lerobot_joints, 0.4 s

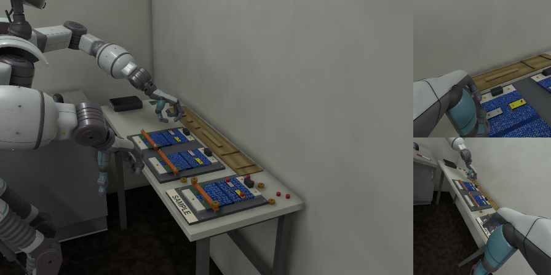R joints 97 132 -86 133 120 -46 -47, 296 -532 195, 0 0 -100, 83 56 1, 119, tips 21 -14 152, 30 130 154, 6 130 155. L joints 110 52 -107 113 42 -44 89, 716 116 50, -1 -33 -94, -100 1 1, 12, tips 24 -35 134, 26 -80 135, 9 -54 92. Torso joints 465. Base. Camera 49 -1585 824, 41 81 -42, 90 -44 2
{"right_j1.pos": 96.5, "right_j2.pos": 132.3, "right_j3.pos": -85.9, "right_j4.pos": 133.5, "right_j5.pos": 119.9, "right_j6.pos": -45.7, "right_j7.pos": -47.3, "right_grip.pos": 100, "right_thumb_x.pos": 21.3, "right_thumb_y.pos": -13.6, "right_thumb_z.pos": 151.9, "right_index_x.pos": 29.9, "right_index_y.pos": 129.6, "right_index_z.pos": 153.6, "right_middle_x.pos": 5.8, "right_middle_y.pos": 130.3, "right_middle_z.pos": 154.5, "left_j1.pos": 109.6, "left_j2.pos": 52.0, "left_j3.pos": -107.2, "left_j4.pos": 113.0, "left_j5.pos": 42.4, "left_j6.pos": -44.0, "left_j7.pos": 89.2, "left_grip.pos": 10, "left_thumb_x.pos": 24.1, "left_thumb_y.pos": -35.2, "left_thumb_z.pos": 133.7, "left_index_x.pos": 25.9, "left_index_y.pos": -80.4, "left_index_z.pos": 135.3, "left_middle_x.pos": 8.8, "left_middle_y.pos": -54.2, "left_middle_z.pos": 91.6, "t1.pos": 464.7, "forward.pos": 0.0, "left.pos": 0.0, "turn_left.pos": 0.0}

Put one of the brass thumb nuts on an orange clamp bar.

{"right_j1.pos": 96.6, "right_j2.pos": 132.4, "right_j3.pos": -85.8, "right_j4.pos": 133.6, "right_j5.pos": 120.0, "right_j6.pos": -45.8, "right_j7.pos": -47.2, "right_grip.pos": 100, "right_thumb_x.pos": 21.2, "right_thumb_y.pos": -13.5, "right_thumb_z.pos": 151.9, "right_index_x.pos": 30.0, "right_index_y.pos": 129.5, "right_index_z.pos": 153.6, "right_middle_x.pos": 5.7, "right_middle_y.pos": 130.2, "right_middle_z.pos": 154.5, "left_j1.pos": 116.6, "left_j2.pos": 55.5, "left_j3.pos": -114.6, "left_j4.pos": 106.1, "left_j5.pos": 57.3, "left_j6.pos": -31.2, "left_j7.pos": 62.7, "left_grip.pos": 15, "left_thumb_x.pos": 24.1, "left_thumb_y.pos": -31.4, "left_thumb_z.pos": 133.8, "left_index_x.pos": 25.0, "left_index_y.pos": -85.2, "left_index_z.pos": 135.3, "left_middle_x.pos": 8.8, "left_middle_y.pos": -54.2, "left_middle_z.pos": 92.4, "t1.pos": 463.9, "forward.pos": -0.1, "left.pos": 0.2, "turn_left.pos": 0.0}
